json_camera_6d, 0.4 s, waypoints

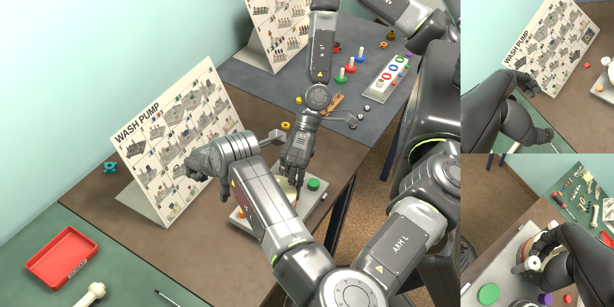R 182 64 1293, -1 69 72, -42 65 -63, 17, tips 14 29 124, 24 62 125, 6 60 125, -10 43 56, -22 41 51. L -33 64 1022, -1 69 72, 50 63 -59, 62, tips 15 -8 124, 24 -85 125, 7 -85 125, -10 -41 66, -22 -39 60. Base. Camera 1927, 1 -69 -72
{"right": {"position": [0.182, 0.064, 1.293], "rotation": [0.907, 0.309, -0.286, -0.421, 0.652, -0.631], "gripper": 0.017, "thumb": [0.014, 0.029, 0.124], "index": [0.024, 0.062, 0.125], "middle": [0.006, 0.060, 0.125], "ring": [-0.010, 0.043, 0.056], "little": [-0.022, 0.041, 0.051]}, "left": {"position": [-0.033, 0.064, 1.022], "rotation": [0.865, -0.356, 0.354, 0.502, 0.630, -0.592], "gripper": 0.062, "thumb": [0.015, -0.008, 0.124], "index": [0.024, -0.085, 0.125], "middle": [0.007, -0.085, 0.125], "ring": [-0.010, -0.041, 0.066], "little": [-0.022, -0.039, 0.060]}, "base": [0.000, 0.000, 0.000]}

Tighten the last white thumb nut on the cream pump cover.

{"right": {"position": [0.183, 0.065, 1.291], "rotation": [0.571, 0.596, -0.564, -0.821, 0.406, -0.402], "gripper": 0.003, "thumb": [0.018, 0.041, 0.121], "index": [0.023, 0.057, 0.124], "middle": [0.005, 0.056, 0.124], "ring": [-0.010, 0.043, 0.056], "little": [-0.021, 0.041, 0.052]}, "left": {"position": [-0.033, 0.064, 1.023], "rotation": [0.865, -0.357, 0.354, 0.502, 0.630, -0.592], "gripper": 0.062, "thumb": [0.015, -0.008, 0.124], "index": [0.024, -0.086, 0.125], "middle": [0.007, -0.085, 0.125], "ring": [-0.010, -0.041, 0.066], "little": [-0.021, -0.039, 0.060]}, "base": [0.000, 0.000, 0.000]}
